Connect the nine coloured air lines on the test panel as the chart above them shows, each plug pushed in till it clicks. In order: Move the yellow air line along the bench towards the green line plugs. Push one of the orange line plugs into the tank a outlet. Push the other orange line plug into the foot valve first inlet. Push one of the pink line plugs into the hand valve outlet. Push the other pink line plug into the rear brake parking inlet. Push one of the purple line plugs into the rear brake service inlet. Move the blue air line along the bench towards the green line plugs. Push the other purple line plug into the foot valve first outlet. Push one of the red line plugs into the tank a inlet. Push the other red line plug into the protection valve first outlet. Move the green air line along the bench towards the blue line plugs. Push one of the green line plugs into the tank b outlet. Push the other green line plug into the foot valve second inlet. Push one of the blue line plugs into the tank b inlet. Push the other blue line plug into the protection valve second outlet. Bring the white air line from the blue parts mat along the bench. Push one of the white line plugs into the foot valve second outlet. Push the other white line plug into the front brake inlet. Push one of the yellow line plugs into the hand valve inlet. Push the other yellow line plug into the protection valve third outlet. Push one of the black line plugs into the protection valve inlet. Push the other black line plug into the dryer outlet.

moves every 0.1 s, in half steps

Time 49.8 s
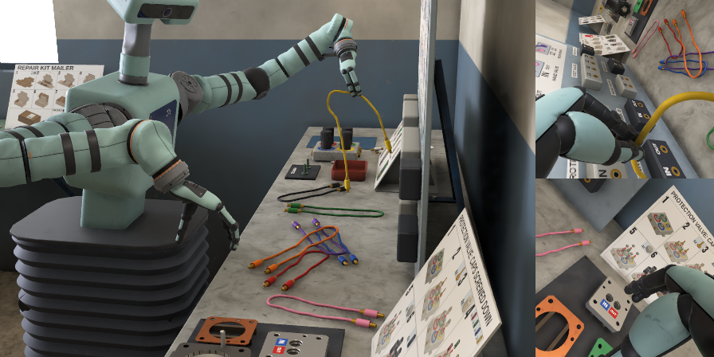C516 R470616543500600500598500480081t513490603i518589604m503590605e376576525 L559586747533594490511506599000t512467606i519457606m503455607e489582767

hold
hold
hold
hold
hold
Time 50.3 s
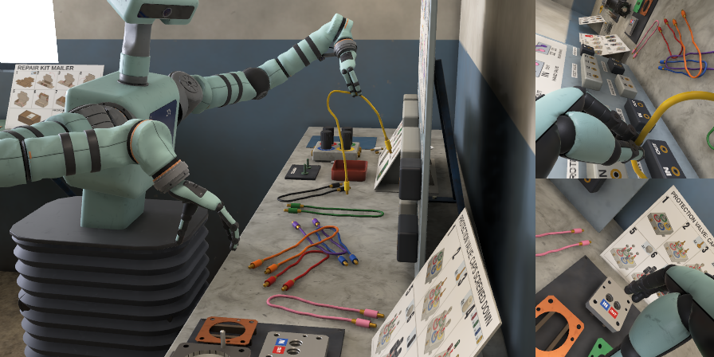C516 R470616543500600500598500480081t513490603i518589604m503590605e376576525 L559586747533594490511506599000t512467606i519457606m503455607e489582767

hold
hold
L492512502
L487528505
L480540510
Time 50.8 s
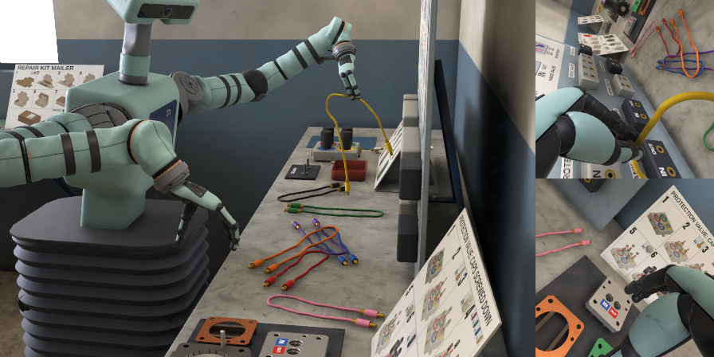C516 R470616543500600500598500480081t513490603i518589604m503590605e376576525 L559588748533594490511506599000t512467606i519457606m503455607e487584768

L474548511
L468550509t501489497e468544517
L465548507t501488496i498508497e465546516
L461546505t501487496m501507497
L458544504t501486496i498509497
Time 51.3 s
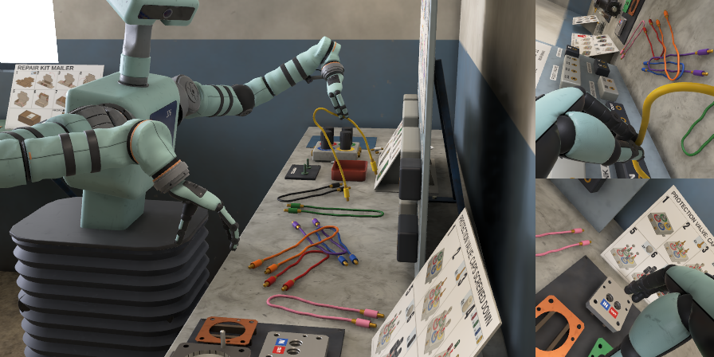C516 R470616544500600500598500480081t513490603i518589604m503590605e376577525 L551602750534594490511506599000t512467606i518457606m503455607e477596773

L458546504t502485495i499510496
L463548504t502484495i499511496
L466550502m501508496
L468552501
L469552500
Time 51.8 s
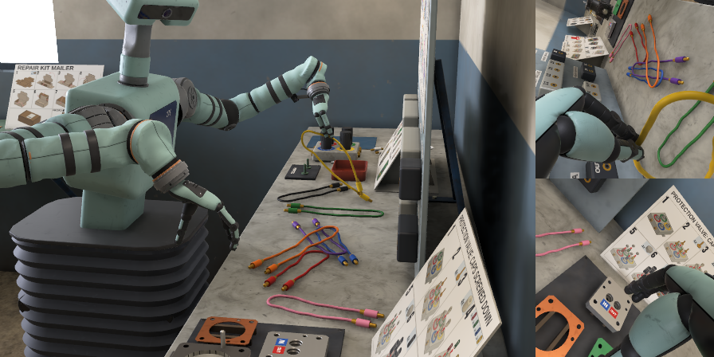C516 R470616543500600500598500480081t513490603i518589604m503590605e376577525 L540618751534594490511506599000t512466606i518457606m503455607e465607775

L469552500e472546491
L469552500
L471552498
L471552498t501486495i499510496m500507496
L469552500t501489497i499508498m500506497
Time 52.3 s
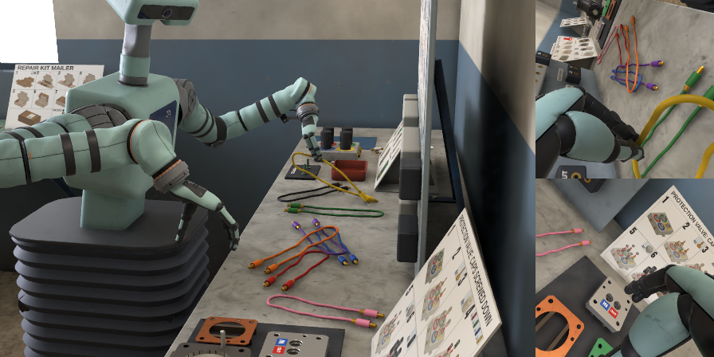C516 R470616543500600500598500480081t513490603i518589604m503590605e376577525 L533632751534594490511506599000t512466606i518456606m503455607e456619773

L469552500t501490497i499507498
L469550500
L471552498e471538478
L471552498e471538475
L473552497e472534477
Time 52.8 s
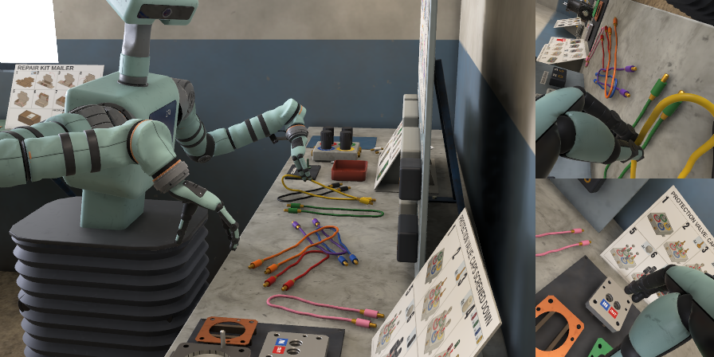C516 R470616543500600500598500480081t513490603i518589604m503590605e376576525 L525649750534594490511507599000t512466606i518456606m503455607e447629768

L473552497
L476546498
L480540498
L483532499
L488522500
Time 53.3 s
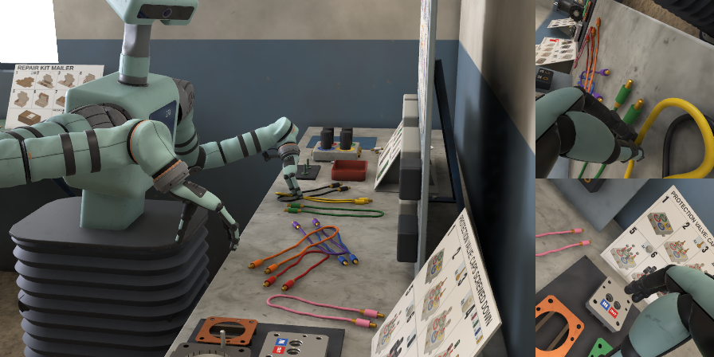C516 R470616543500600500598500480081t513490603i518589604m503590605e376577525 L519662750533594490511507599000t512466606i518456606m503455607e441636762

L493508500
hold
L498498501
hold
hold
